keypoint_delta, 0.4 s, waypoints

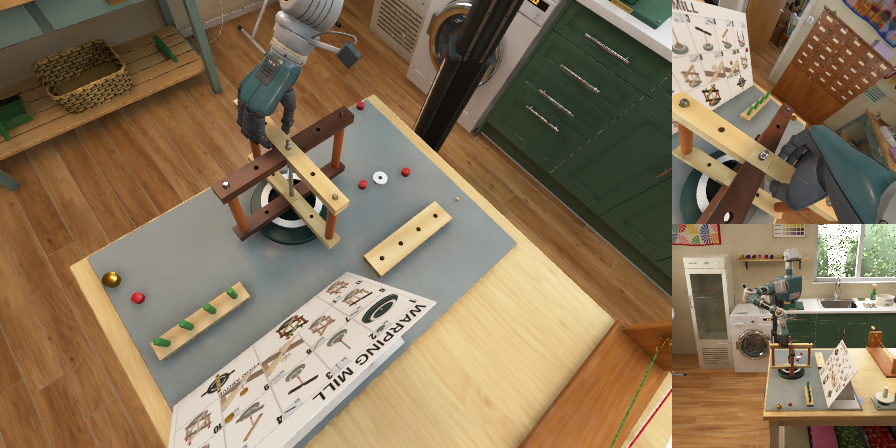R -70 485 398, 3 100 -5, -73 -2 -68, 27, tips 16 26 124, 21 67 126, 4 68 125, -12 67 121, -28 65 110. Base. Camera 726, 8 91 41, 100 -9 0

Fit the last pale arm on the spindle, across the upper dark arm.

R500501501504499502497499496t500499500i500501500m500501500r500501500l500501500 B500500500
